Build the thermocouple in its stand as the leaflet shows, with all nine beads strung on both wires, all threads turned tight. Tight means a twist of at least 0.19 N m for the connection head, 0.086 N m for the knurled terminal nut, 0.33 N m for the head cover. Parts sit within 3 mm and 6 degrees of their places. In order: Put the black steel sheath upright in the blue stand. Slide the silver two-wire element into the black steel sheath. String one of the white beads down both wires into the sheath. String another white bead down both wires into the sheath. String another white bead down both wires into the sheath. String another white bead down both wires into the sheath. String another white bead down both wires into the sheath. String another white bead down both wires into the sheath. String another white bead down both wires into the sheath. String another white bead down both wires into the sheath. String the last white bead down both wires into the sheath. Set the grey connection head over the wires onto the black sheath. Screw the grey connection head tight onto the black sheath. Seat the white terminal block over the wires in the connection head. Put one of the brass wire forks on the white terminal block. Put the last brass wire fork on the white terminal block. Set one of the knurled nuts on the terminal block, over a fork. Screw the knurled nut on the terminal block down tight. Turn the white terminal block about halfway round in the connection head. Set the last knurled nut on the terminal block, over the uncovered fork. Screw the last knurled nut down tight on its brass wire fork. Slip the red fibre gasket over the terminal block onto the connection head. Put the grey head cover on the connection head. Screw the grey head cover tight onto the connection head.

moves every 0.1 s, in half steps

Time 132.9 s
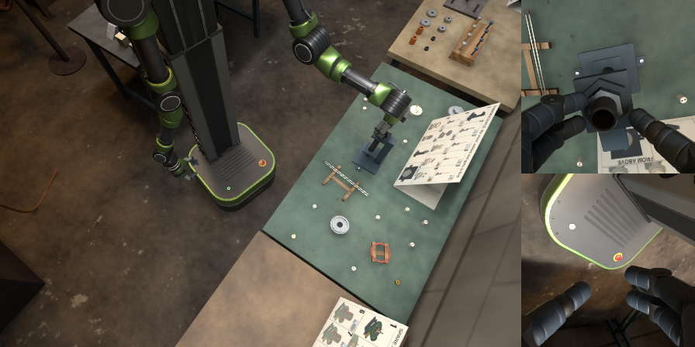C566 R413848410538584538497460592030t500476645i512523646m488523646e415713420 L619765415497600499578503562036t500527645i512474646m488474646e540698459

L480458476t500489500i500511500m500511500
L468462459t500499500i500501500m500501500
L459474446t500494498i500505499m500505499
L459486444t500494498i500505499m500505499
L466494455t500492498i500507499m500507499
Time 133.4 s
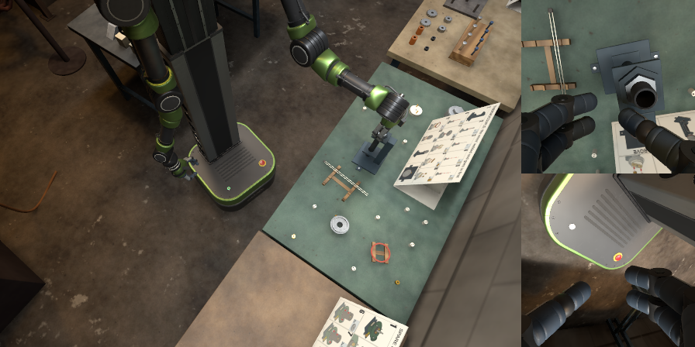C566 R413848410538584538497460592030t500476645i512523646m488523646e415713420 L613759406498600499578502562016t500516644i512484646m488483646e538698456

L477498470t500498502i500503501m500503501
L487498485t500498500i500503500m500503500
L494498495500500500500t500490496i500509497m500509497
Lt500501500i500500501m500500501
L498498502t500503502i500498501m500498501
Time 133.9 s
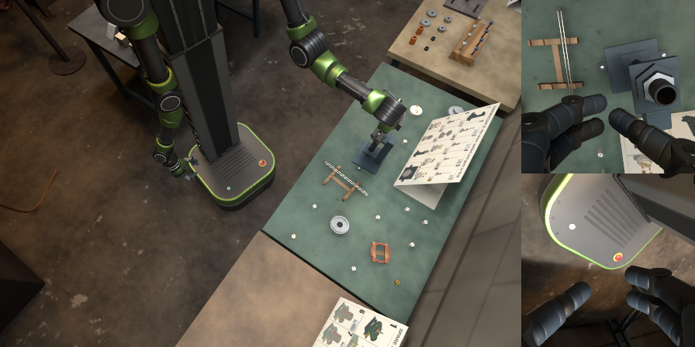C566 R413848410538584538497460592030t500476645i512523646m488523646e415713420 L611759403497600499578502562005t500511643i512489645m488489645e537697454

Li500495502
Lt500503502 B501499500
B507495501
B517488502
B524484502
